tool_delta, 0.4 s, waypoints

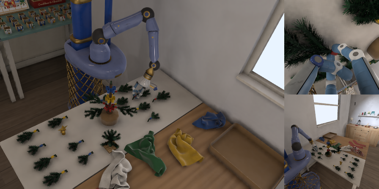R 109 1188 1240, -39 85 -36, -63 -53 -56, 16, tips 0 28 101, 9 3 148, -10 3 148. Base. Camera 1211, 9 68 72, 99 -13 0

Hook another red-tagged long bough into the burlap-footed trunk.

R501517479501499503499t500500500i480496489m519496490 B500500500
